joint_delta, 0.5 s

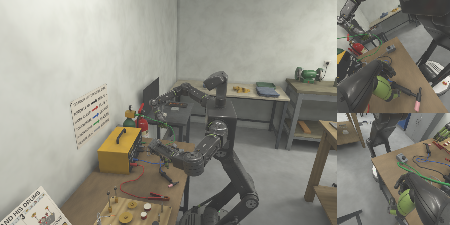R joints 107 48 -124 82 -53 88 94, 415 -321 116, -19 -38 -91, -47 85 -25, 15, tips 17 26 107, 17 69 108, 6 43 74, -10 40 66, -21 39 60. L joints 88 70 -97 117 122 -66 -51, 321 207 120, -22 0 -98, 3 100 -1, 39, tips 15 -21 124, 21 -75 125, 4 -76 125, -12 -75 122, -27 -77 109. Torso joints 457. Base. Camera 177 1378 947, 11 -92 -38, -99 -13 1

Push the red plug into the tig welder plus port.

R499501500501499498500501t500499500i500500500m500500500r500500500l500500500 L451356490391497352229501t500502500i500501501m500502500r500501500l500501500 T502 B500500500
